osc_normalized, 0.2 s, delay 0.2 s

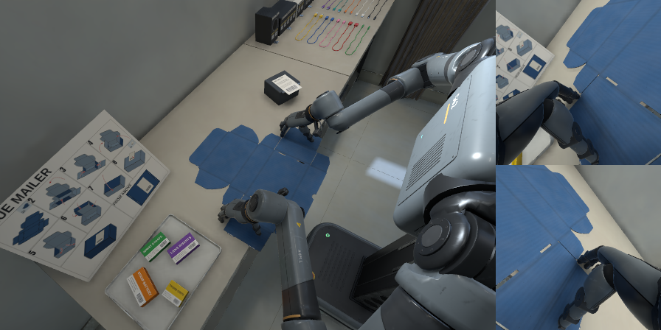R 450 -199 822, -12 -15 -98, 99 8 -13, 96, tips 17 -13 122, 29 106 123, 6 106 125, -18 107 121. L 446 213 823, -13 15 -98, -99 8 14, 96, tips 17 13 122, 29 -105 124, 6 -108 124, -18 -107 121. Base. Camera 269 418 1565, 31 -45 -84, -85 -52 -4

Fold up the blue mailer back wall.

[0.001, -0.003, 0.040, 0.000, 0.000, 0.000, -1.00, 0.000, 0.000, 0.000, 0.000, -0.016, 0.006, 0.000, 0.000, 0.000, 0.000, 0.000, 0.000, -0.005, -0.016, 0.040, -0.005, -0.009, 0.000, -1.00, 0.000, 0.000, 0.000, 0.000, 0.000, 0.000, 0.000, 0.000, 0.000, 0.000, 0.000, 0.000, 0.000, 0.000, 0.000]
